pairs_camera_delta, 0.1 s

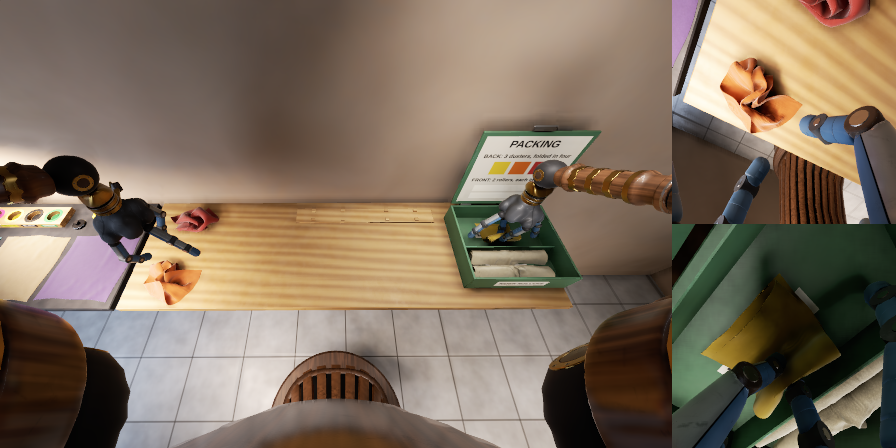R 619 39 961, 0 65 76, 0 76 -65, 0, tips 0 -10 183, 115 0 177, 0 9 183, -115 0 177. L -534 59 760, 1 55 83, 26 -81 53, 54, tips 0 36 179, 146 0 157, 0 -37 178, -146 0 158. Base. Head 0 56. Camera 871, 0 -56 -83

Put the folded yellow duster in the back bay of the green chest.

R: position x=-1 y=+5 z=-3 rotation rx=-3.6 ry=+0.0 rz=+0.0 grip=+1 thumb thumb_x=+0 thumb_y=+24 thumb_z=-14 index index_x=+0 index_y=+0 index_z=+0 middle middle_x=+0 middle_y=-31 middle_z=-19 ring ring_x=+0 ring_y=+0 ring_z=+0 | L: position x=+0 y=+0 z=+0 rotation rx=+0.0 ry=+0.1 rz=+0.0 grip=-1 thumb thumb_x=+0 thumb_y=+0 thumb_z=+0 index index_x=-1 index_y=+0 index_z=+1 middle middle_x=+0 middle_y=+0 middle_z=+0 ring ring_x=+0 ring_y=+0 ring_z=+0 | base forward=+0 left=+0 turn_left=+0.0
